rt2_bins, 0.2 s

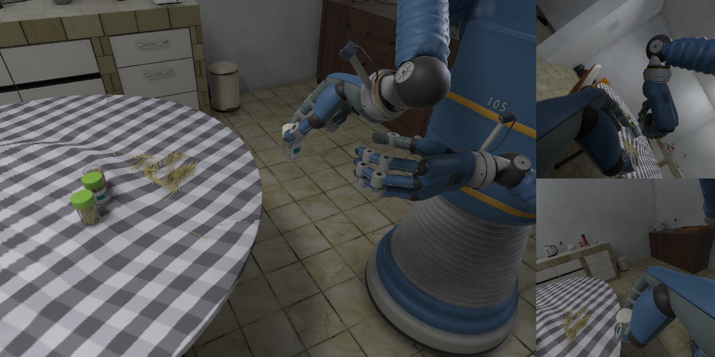R 713 -100 233, 55 -42 -72, -60 -80 1, 21, tips 30 44 197, 27 111 200, 11 72 101, -19 69 90. L 553 -3 189, 47 -88 0, -88 -47 0, 70, tips 26 -27 197, 37 -122 200, 7 -123 199, -22 -124 194. Camera 1079 508 625, -35 -71 -61, -90 44 0

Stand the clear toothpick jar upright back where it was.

0 166 134 124 129 128 167 244 128 128 128 128 128 128 128 128 128 128 128 128 128 128 128 128 128 128 138 128 128 128 128 128 128 128 128 128 128 128 128
